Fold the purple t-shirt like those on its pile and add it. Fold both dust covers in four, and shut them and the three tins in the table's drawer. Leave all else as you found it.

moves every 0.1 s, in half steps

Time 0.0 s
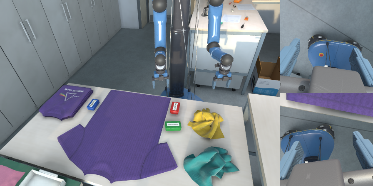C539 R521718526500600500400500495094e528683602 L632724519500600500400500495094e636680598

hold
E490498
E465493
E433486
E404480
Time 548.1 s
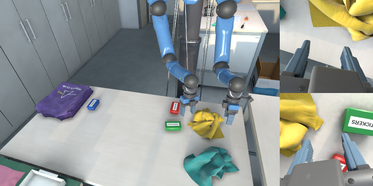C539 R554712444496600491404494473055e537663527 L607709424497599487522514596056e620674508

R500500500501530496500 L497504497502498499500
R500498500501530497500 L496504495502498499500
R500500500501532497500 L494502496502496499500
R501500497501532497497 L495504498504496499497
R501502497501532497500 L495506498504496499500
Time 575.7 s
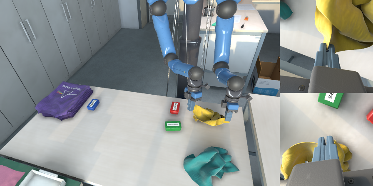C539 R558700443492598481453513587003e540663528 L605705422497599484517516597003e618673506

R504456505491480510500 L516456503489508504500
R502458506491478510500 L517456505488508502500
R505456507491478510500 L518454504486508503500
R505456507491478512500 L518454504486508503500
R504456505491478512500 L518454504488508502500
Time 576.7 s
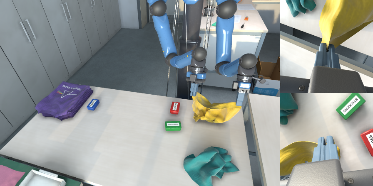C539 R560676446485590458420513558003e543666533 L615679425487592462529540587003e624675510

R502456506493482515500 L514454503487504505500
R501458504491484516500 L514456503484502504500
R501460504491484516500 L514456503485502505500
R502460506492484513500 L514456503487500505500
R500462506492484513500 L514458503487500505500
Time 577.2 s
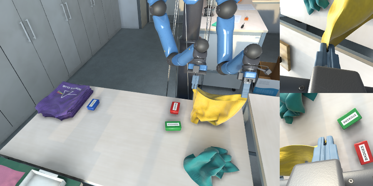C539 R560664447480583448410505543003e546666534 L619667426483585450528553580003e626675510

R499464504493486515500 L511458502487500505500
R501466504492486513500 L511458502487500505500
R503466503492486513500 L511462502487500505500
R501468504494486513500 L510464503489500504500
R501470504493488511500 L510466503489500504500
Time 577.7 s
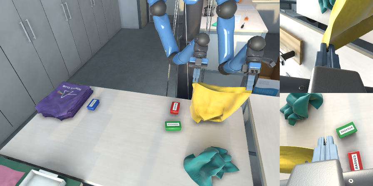C539 R561656448477577441405497532003e548665535 L622657426479578441526562574003e629675509

R501472504493490511500 L507468502489500504500
R501474504495490510500 L507470502491500503500
R501476502495490508500 L508472504492500503500
R501480502495490508500 L507476502492500503500
R501482504496492508500 L504480501492500503500
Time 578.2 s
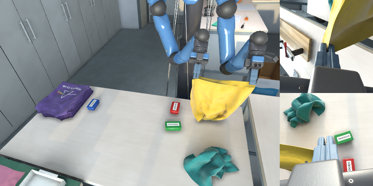C539 R561648449477571434403489522003e549666535 L624649427477572434524570568003e631674508

L503486501
R500496500
hold
R498500501
hold
hold
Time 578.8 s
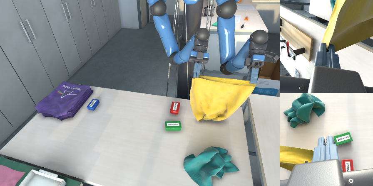C539 R561648449477571434403488521003e549665535 L625648427477571434523570567003e631674507

hold
L499498503
hold
hold
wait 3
R500496500 L501496502
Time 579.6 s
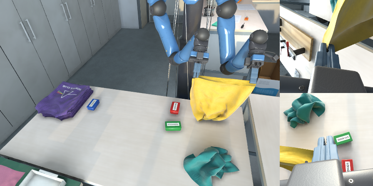C539 R561648449477571434403488521003e549665535 L624647427477571434524570567003e631674507

R500486500e500488500 L501486502e500488500
R500474500e499474503 L500474500e499474503
R501462502e499462503 L500462500e500462500
R501452502e501458497 L501452502e501456496
R501448502e502456495 L501448502e502454493
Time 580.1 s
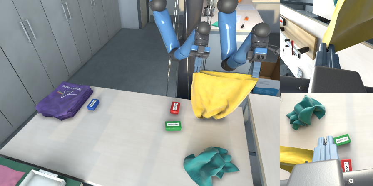C539 R561637449477571433403488521003e549657535 L625637427477571434524570567003e632666506

R500454500e501458497 L500452500e501458496
R500458500e500460500 L500458500e499460498
R498460501e500460500 L500460500e498460501
R498460501e499460503 L500460500e499460503
R500458500e498460501 L498458501e499460503
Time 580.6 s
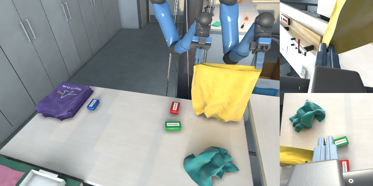C539 R561626449477571433403488521003e550646534 L625626427477571434524570567003e632654506

R501460502e499460503 L499460503e499460503
R501460502e501460502 L501460502e501460502
R500458500e500460500 L500460500e500460500
R500460500e500462500 L500460500e500460500
R500468500e498464505 L500466500e498464507
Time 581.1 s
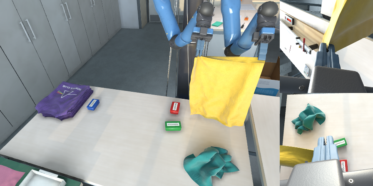C539 R561616449477571433403488521003e550634534 L624616427477571434524570567003e632643506

R500476500e495470508 L500476500e498470513
hold
hold
L500498500
hold
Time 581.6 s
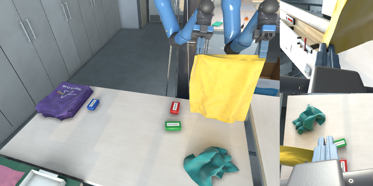C539 R561613449477571433403488521003e549630535 L624613427477571434524570567003e631639508

R500498500
hold
hold
hold
hold
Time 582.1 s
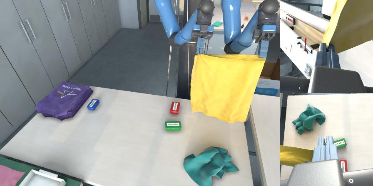C539 R561613449477571433403488521003e549630535 L624613427477571434524570567003e631639507

hold
hold
hold
hold
hold
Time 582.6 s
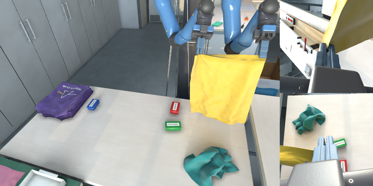C539 R561613449477571434403488521003e549630535 L625613427477571434524570567003e631639507

hold
hold
hold
hold
hold
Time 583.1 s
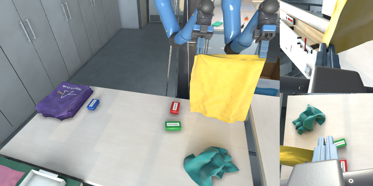C539 R561613449477571434403488521003e549630535 L625613427477571434524570567003e631639507

hold
hold
hold
hold
hold
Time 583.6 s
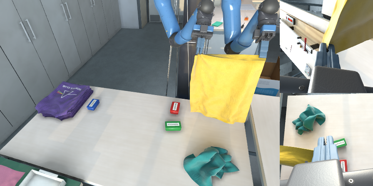C539 R561613449477571434403488521003e549630535 L624613427477571434524570567003e631639507

hold
hold
hold
hold
hold
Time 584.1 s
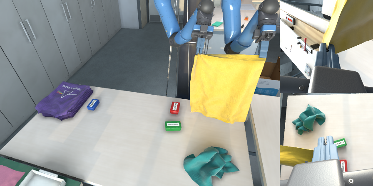C539 R561613449477571434403488521003e549630535 L624613427477571434524570567003e631639507

hold
hold
hold
B500497500
B501488500
B503476501
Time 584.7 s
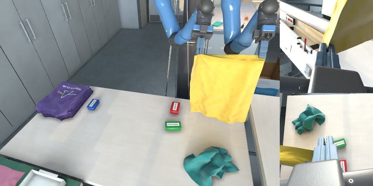C539 R560613449476571434403487521003e547630536 L624613428476571434523570567003e629639508

B504465501
B504455501
B505447500
B506442501
B506439501
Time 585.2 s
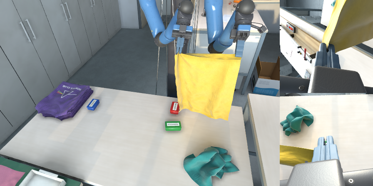C539 R534613456477571433403488521003e522630542 L598612434477571434523570567003e605639514

B506437502
B506437502
B506440501
B506445501
B505452501
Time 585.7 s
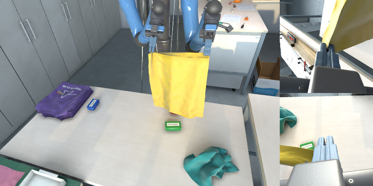C539 R504613464477571433403488520003e489630550 L568612442477571433523570567003e572639523

B504460501
B503470500
B502481500
B501493500
hold
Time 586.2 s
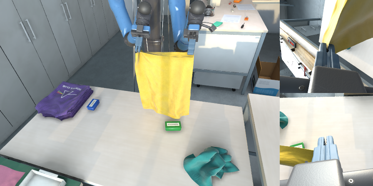C539 R486613468478571433403488520003e475630553 L550612446478571433523570567003e557639526

hold
hold
hold
hold
B500500500
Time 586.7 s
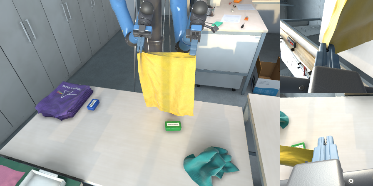C539 R488613467477571433403488520003e475630553 L552613446477571433523570567003e558639526

hold
hold
R494500496501496504500 L494502494
R477500493501492508500 L478500491498500501500
R463498490501490510500 L466498488
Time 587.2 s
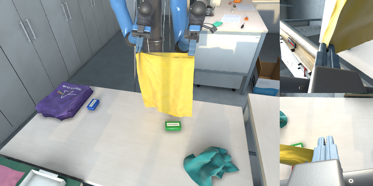C539 R486613466477570433403485517003e474631553 L550613445477571433523571567003e557639526

R457498487502490512500 L459498487498500501500
R455498486503488514500 L459496485496500501500
R455500486503488514500 L460498482496500501500
R456500483501486516500 L459500478496500501500
R453500480502484518500 L456500477496500501500
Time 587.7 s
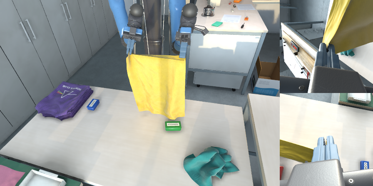C539 R474613462476569432404472505004e468632552 L538613440476569432522572565003e552639524

R448498478504484518500 L453498474496500501500
R445500477504484518500 L450498473496500501500
R444500473502484518500 L448498472496500499500
R441500472503484520500 L447498470496500499500
R443498471503482520500 L450498466496500501500
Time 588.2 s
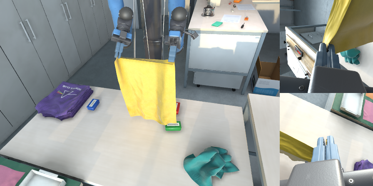C539 R459613455475567430411456489005e461632549 L524612432476567430522574563003e545637521

R445498468503482522490 L451498464494500502500
R445498468503482522500 L451496464
R444498467503480522500 L451498464496498501500
R443500465503482522500 L453498461494498502500
R445500464503484522500 L454500459
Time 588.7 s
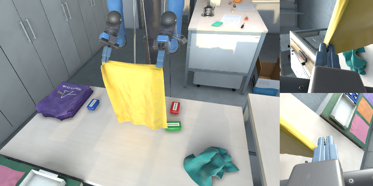C539 R444613445475564427425440472003e454630546 L509612422474564428521577560003e539634517

R445502464504484524500 L458502458496498499500
R446504461504482524500 L461504456494498500500
R448504461504484524500 L463502456
R448504461504486524500 L465504455496498499500
R450504460504484524500 L469504454496496499500
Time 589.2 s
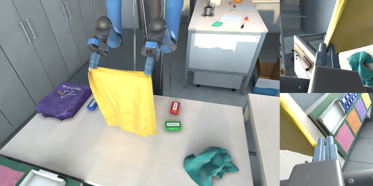C539 R431614434474561425445427459003e448626541 L496613411473562426521579558003e532629512

R450506460503484522500 L471506453496496499500
R453506461505486521500 L473506454496496499500
R455508463505488521500 L478506455496496499500
R456506465503490520500 L483506457496496499500
R459506468503490520500 L486504458496496499500
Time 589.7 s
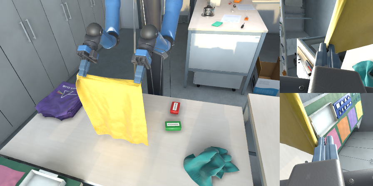C539 R421616422474559424464421450003e443621536 L485616400472559425520580556003e528623507

R462504471504490518500 L490504459496496499500
R466506474503490516500 L493504462496496499500
R468504475503492516500 L496502465
R470504481503494514500 L500502470
R476502491 L508500480
